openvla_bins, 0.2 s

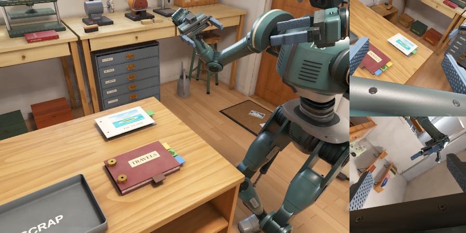R 114 -295 977, 43 56 -71, 83 -55 7, 110. L 249 -198 640, -87 2 49, 41 -51 75, 110. Base. Camera 617, 1 -84 -55

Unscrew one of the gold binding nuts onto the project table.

128 128 128 128 128 128 255 128 128 128 128 128 128 255 145 117 151
